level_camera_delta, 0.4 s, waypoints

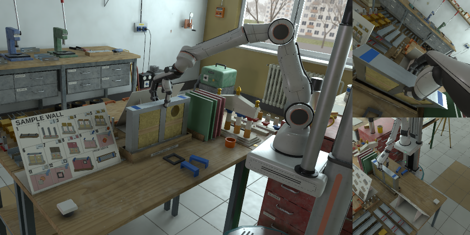R -35 498 1468, 0 100 0, -70 0 71, 49, tips 21 30 177, 34 101 178, 9 101 178, -14 60 80, -31 59 72. Base. Camera 759, 3 36 93, 100 -9 0

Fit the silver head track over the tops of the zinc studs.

R500500500500500500505t500497500i500502500m500504500r500500500l501500501 B500500500
